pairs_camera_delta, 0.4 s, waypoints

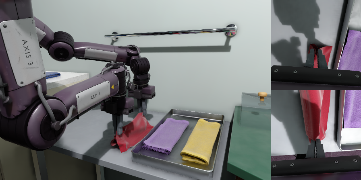R -61 145 718, 2 98 21, 89 8 -46, 3. L 33 98 900, 6 96 29, 89 8 -46, 8. Base. Camera 1104, -4 -97 -25

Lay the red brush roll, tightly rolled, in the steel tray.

R: position x=+0 y=+5 z=+1 rotation rx=+0.1 ry=+0.0 rz=+0.0 grip=-3 | L: position x=+2 y=+11 z=+2 rotation rx=+0.1 ry=+0.0 rz=+0.0 grip=-2 | base forward=+0 left=+0 turn_left=+0.0
